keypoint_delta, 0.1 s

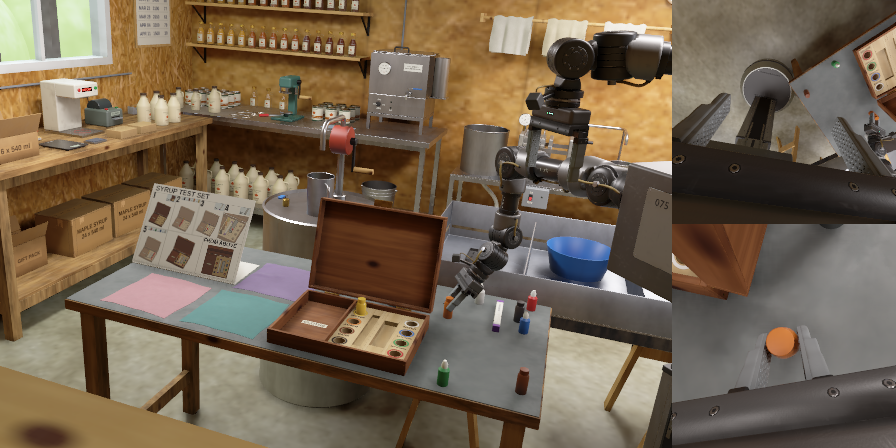R 416 879 1832, -57 82 -5, -9 0 100, 29. L 436 270 1199, 0 100 0, -38 0 93, 110. Base. Camera 924, 2 32 95, 100 -6 0

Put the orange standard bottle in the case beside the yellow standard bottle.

R502493500499499505500499496 L500500500
